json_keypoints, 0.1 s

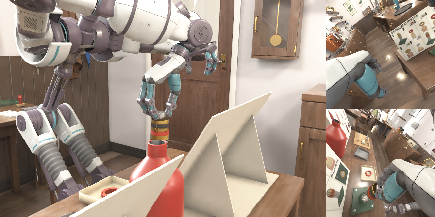R 680 -248 210, -1 2 -100, -53 -85 -1, 21, tips 23 36 153, 33 77 154, 9 77 154. L 586 170 298, 0 0 -100, -100 1 0, 60, tips 21 -18 154, 30 -98 155, 6 -98 154. Base. Camera 1177 -997 408, -53 82 -20, 84 55 1
{"right": {"points": [682.2, -250.6, 330.1, 691.2, -231.2, 210.3, 669.7, -265.8, 210.0], "thumb": [23.2, 36.0, 152.9], "index": [33.2, 77.3, 154.2], "middle": [8.8, 77.0, 153.9]}, "left": {"points": [585.9, 169.9, 418.1, 545.8, 169.9, 298.2, 625.5, 169.4, 298.0], "thumb": [21.4, -18.2, 153.6], "index": [29.7, -98.5, 154.7], "middle": [6.0, -98.0, 154.3]}, "base": [0.0, 0.0, 0.000]}

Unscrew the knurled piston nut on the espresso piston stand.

{"right": {"points": [679.8, -250.2, 329.1, 679.5, -236.7, 209.1, 677.6, -262.7, 209.1], "thumb": [23.8, 68.9, 140.6], "index": [30.9, 61.7, 149.1], "middle": [8.2, 63.2, 147.9]}, "left": {"points": [584.9, 169.1, 418.7, 544.9, 169.2, 298.7, 624.7, 168.7, 298.7], "thumb": [21.3, -17.8, 153.6], "index": [29.7, -98.2, 155.1], "middle": [6.0, -97.9, 155.0]}, "base": [-0.2, -0.1, 0.000]}
